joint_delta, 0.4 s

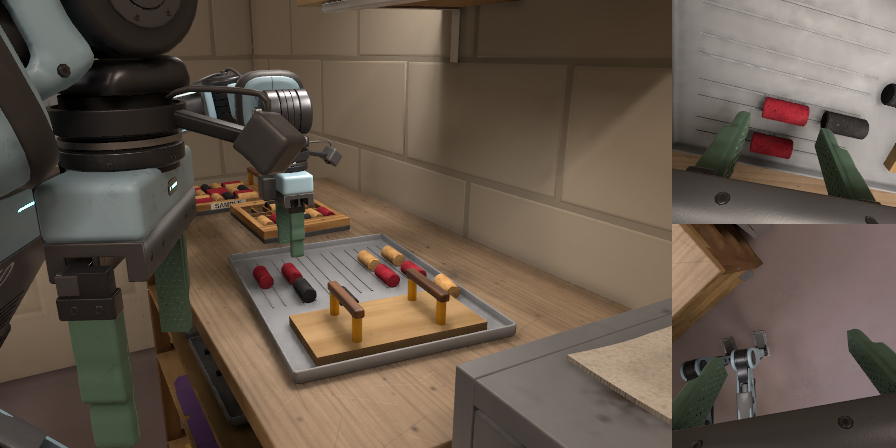R joints 146 73 -81 119 -70 112 -130, 403 -364 192, 0 0 -100, 0 -100 0, 110. L joints 137 48 -95 119 -81 89 -89, 453 196 70, 0 0 -100, 34 -94 0, 60. Torso joints 275. Base. Camera 509 -666 369, 2 95 -30, 100 -3 -2

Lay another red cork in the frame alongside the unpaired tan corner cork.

L496499499502496496503500 B500500500
